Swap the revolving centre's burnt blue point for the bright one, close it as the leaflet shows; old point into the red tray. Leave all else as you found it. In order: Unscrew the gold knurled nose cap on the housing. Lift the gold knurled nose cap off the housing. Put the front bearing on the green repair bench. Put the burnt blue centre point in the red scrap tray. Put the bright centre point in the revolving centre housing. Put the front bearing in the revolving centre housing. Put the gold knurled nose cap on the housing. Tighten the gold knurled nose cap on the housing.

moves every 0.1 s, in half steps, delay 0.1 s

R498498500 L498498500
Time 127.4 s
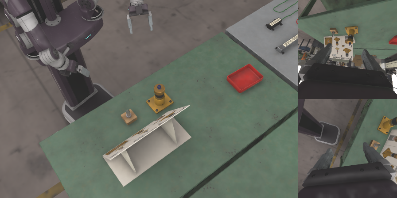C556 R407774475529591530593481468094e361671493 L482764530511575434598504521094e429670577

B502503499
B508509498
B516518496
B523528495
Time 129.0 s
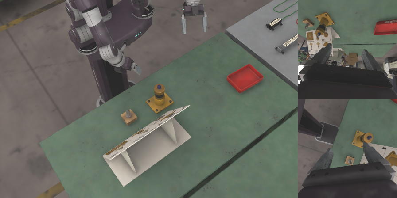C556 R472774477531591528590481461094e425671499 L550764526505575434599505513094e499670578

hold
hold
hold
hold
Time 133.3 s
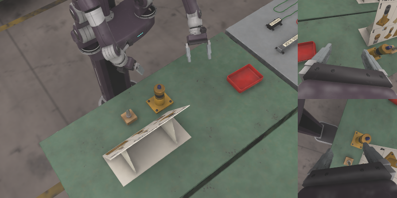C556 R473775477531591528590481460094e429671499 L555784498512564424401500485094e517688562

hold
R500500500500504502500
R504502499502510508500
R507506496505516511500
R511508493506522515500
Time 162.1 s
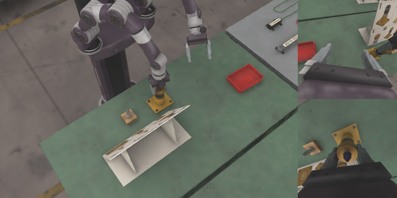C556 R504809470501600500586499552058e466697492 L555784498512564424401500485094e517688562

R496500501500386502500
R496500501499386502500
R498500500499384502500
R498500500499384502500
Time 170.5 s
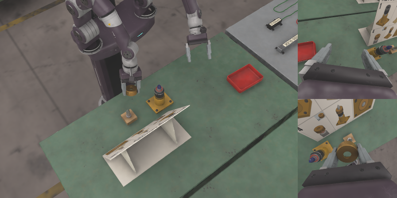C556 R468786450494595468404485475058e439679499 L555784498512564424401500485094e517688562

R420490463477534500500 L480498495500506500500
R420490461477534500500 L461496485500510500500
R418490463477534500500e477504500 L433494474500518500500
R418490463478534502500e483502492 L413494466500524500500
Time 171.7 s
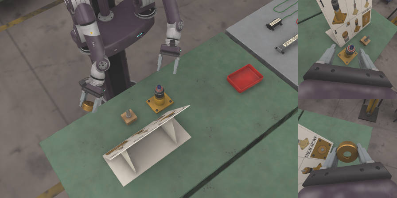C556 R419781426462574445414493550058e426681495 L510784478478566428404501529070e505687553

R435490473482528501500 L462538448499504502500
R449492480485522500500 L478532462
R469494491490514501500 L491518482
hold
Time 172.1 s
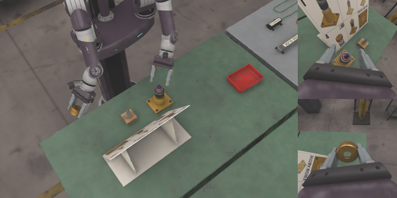C556 R406780420452568445424500565058e423684492 L503792468475566429405500532070e503694543

hold
hold
hold
hold
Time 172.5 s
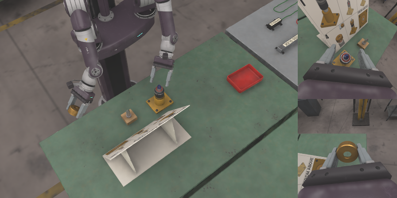C556 R406780420451567444425500566058e423685491 L503792467475565428405500532070e503695542

hold
hold
R501496504 L501498504
R503496505
hold
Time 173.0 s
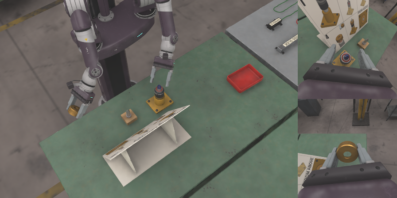C556 R406780420451567444425500566058e423685491 L503792467475565428405500532070e503695542

hold
R499496502
L499500504500500500479
L497516505
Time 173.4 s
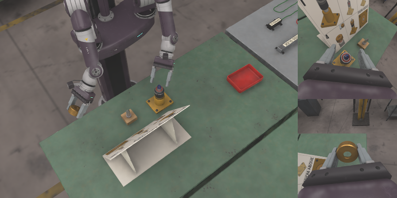C556 R406780420451567444425500566058e423685491 L503792467475565428405500532069e503695542

L496536507
L496544507500500498500
L497542505
L499538504
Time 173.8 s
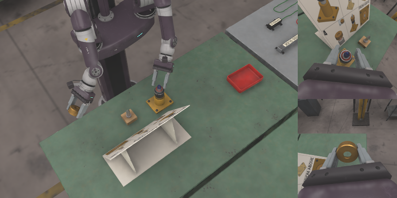C556 R406780420451567444425500566058e423685491 L503799468476566428405500532049e504699540

L499532504500500500500
L501518504
hold
hold
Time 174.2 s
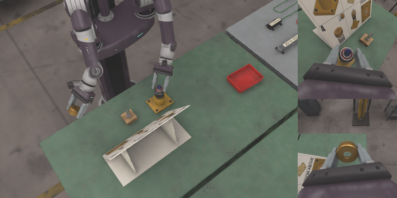C556 R406780420451567444425500566058e423685491 L503805468476566429405500532049e505704537

L499498504500500500460
L499498502500500500460
L500498502500500500460
L500498502500500500490
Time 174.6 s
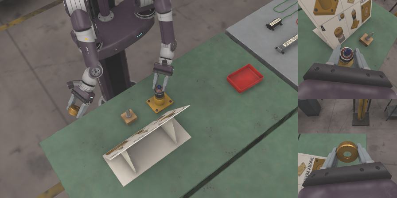C556 R406780420451567444425500566058e423685491 L503805468476566429405500532041e505704537

L500498502500500500490
L500498502500500500490
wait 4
L500476502
L500454502
L499436504
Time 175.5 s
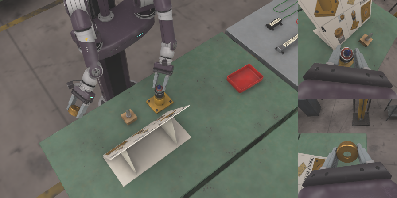C556 R406780420451567444425500566058e423685491 L503802468476566429405500532041e505703538

L501430506
L512434515500498500500
L526446530500494500500
L549472554498486500500
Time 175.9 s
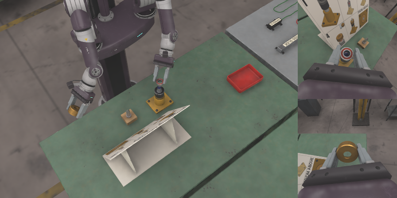C556 R406780420451567444425500566058e423685491 L504789470477566428405500531041e503693544

L568498571498480500500
L578520579500478500500
L576538578500478500500
L559566563500482500500
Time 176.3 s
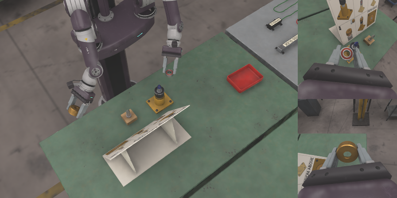C556 R406780420451567444425500566058e423685491 L518789484486565425402500518041e506690553

L540590543
L522604523502496500500
L509612510
L501612504
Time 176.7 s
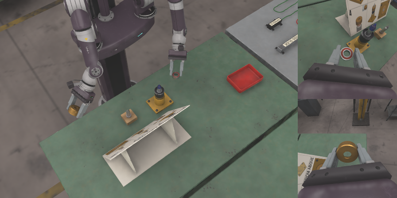C556 R406780420451567444425500566058e423685491 L525808491490565425401500513041e516702551

L497612505
L498592507
L498570507
L499546504
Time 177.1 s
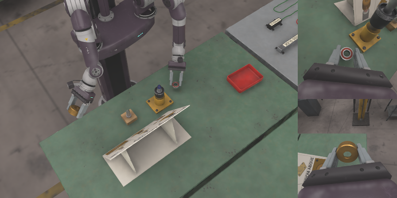C556 R406780420451567444425500566058e423685491 L525829491491565425401500512041e522722544

L499530504
L499514504
L499504502500500500513
hold
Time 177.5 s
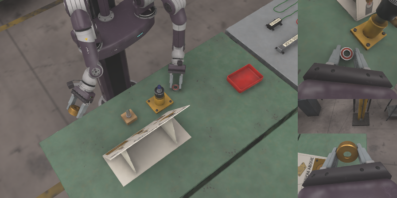C556 R406780420451567444425500566058e423685491 L525835491491565425401500512041e524729543

hold
L500498502
hold
hold
L500474506
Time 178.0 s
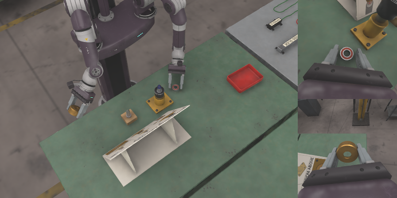C556 R406780420451567444425500566058e423685491 L525835491491565425401500512054e524729543

L503448512
L504418516
L504398517
L503386518
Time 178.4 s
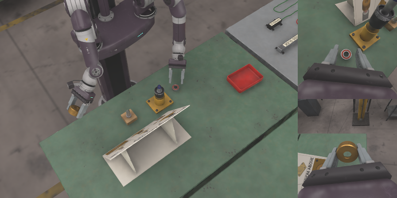C556 R406780420451567444425500566058e423685491 L526823493491565425401500512054e522720546

L495388512500502500492
L472402488498508500500
L445420462496518501500
L425448441497524503500
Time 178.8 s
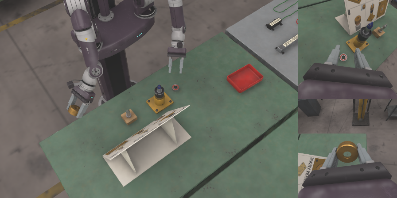C556 R406780420451567444425500566058e423685491 L523802493489565425401501515046e515700554

L417474432497526503500
L427496432497522503500
L445508440496514501500
L462518448498508500500
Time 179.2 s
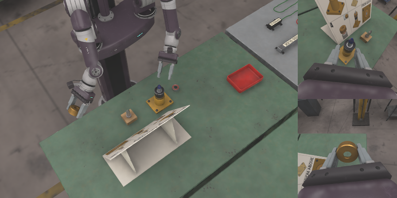C556 R406780420451567444425500566058e423685491 L508798479477564426405500530046e507697548

L472526454
L481526459
L485524465
L491514480
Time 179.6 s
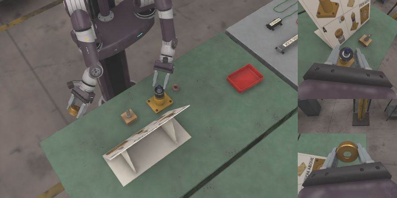C556 R406780420451567444425500566058e423685491 L503803469475563427405500533046e505703540

L497506495
hold
L499498504498500500460
L499498504498500500460
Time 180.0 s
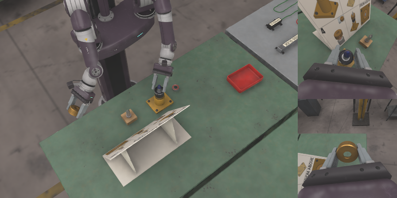C556 R406780420451567444425500566058e423685491 L502804467475563427405500532046e505705538

L500500502500500500468
L500500502
hold
hold
L501476504
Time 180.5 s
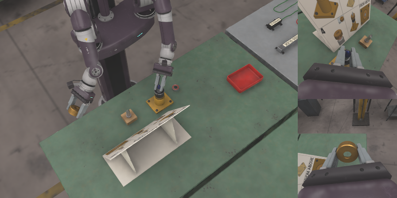C556 R406780420451567444425500566058e423685491 L502804467475563426405500532019e505705538

L501452504
L503432503
L510428506500498500500
L539446517500490500500
